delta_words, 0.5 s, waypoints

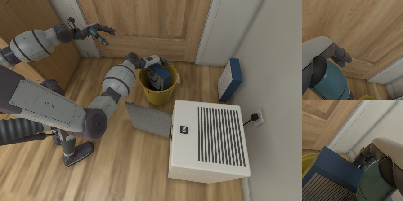R 6 847 726, 31 95 6, 80 -29 52, 85, tips 21 5 153, 29 111 154, 6 111 155. L -288 649 832, 88 44 -17, -10 -17 -98, 119, tips 21 14 152, 30 -130 154, 6 -130 154. Camera 1172, -4 87 50, 100 4 0

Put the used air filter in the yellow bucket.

R left 30 up 70 near 20 tipaway 7 ccw 4 tipright 5 open 26t500487500i500513500m500513500 L up 1
